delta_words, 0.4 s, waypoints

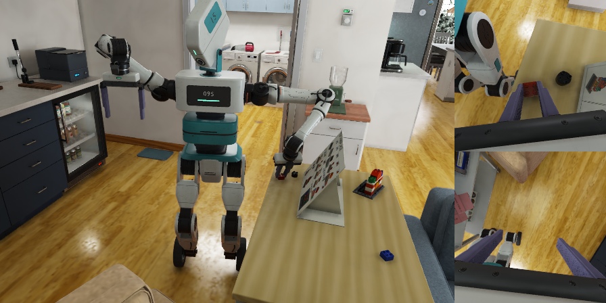R -393 419 1247, 0 100 0, -100 0 6, 128. L 296 790 1475, -7 87 50, 99 -1 16, 31. Base. Camera 812, 1 41 91, 100 -3 0

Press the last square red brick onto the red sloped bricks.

L right 2 up 24 cw 1 close 31 B500500500
